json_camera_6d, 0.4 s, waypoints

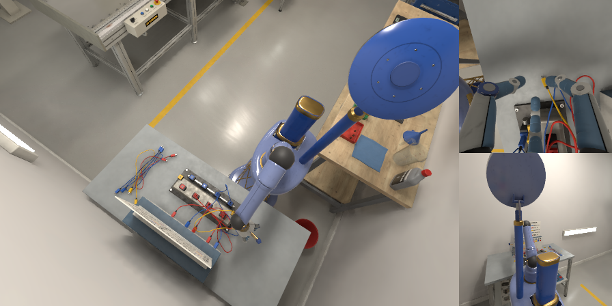R 102 408 1125, 25 47 85, -94 33 9, 40, tips 0 -28 147, 24 14 147, -24 14 147. Base. Camera 1315, 7 -38 -92
{"arm": {"position": [0.102, 0.408, 1.125], "rotation": [0.233, 0.821, -0.522, -0.940, 0.327, 0.095], "gripper": 0.040, "thumb": [0.000, -0.028, 0.147], "index": [0.024, 0.014, 0.147], "middle": [-0.024, 0.014, 0.147]}, "base": [0.000, 0.000, 0.000]}

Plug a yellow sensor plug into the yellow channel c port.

{"arm": {"position": [0.076, 0.421, 1.160], "rotation": [-0.231, 0.886, -0.403, -0.958, -0.133, 0.254], "gripper": 0.040, "thumb": [0.000, -0.028, 0.147], "index": [0.024, 0.014, 0.147], "middle": [-0.024, 0.014, 0.147]}, "base": [0.000, 0.000, 0.000]}
